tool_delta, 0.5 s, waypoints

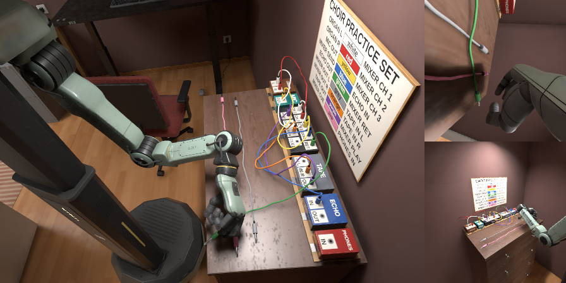R -88 742 287, -65 56 -52, 62 -2 -79, 10, tips 22 36 129, 23 77 131, 8 52 90, -13 48 79. Base. Camera 797, -9 76 65, 99 12 0

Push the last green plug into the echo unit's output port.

R529500522497500498498t500501500i500497500m499500500r500500501 B500500500
